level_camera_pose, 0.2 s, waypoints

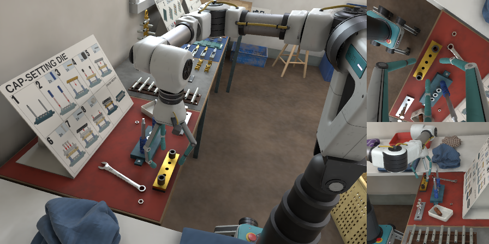R 0 533 532, 0 100 0, -96 0 27, 74, tips 0 -43 199, 37 22 199, -38 22 199. Base. Camera 597, 6 60 80, 100 -9 0
R500633383500600500404500527074t500500500i500500500m500500500 B500500500

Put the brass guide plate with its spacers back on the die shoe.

R500635382500600500403500525074t500501501
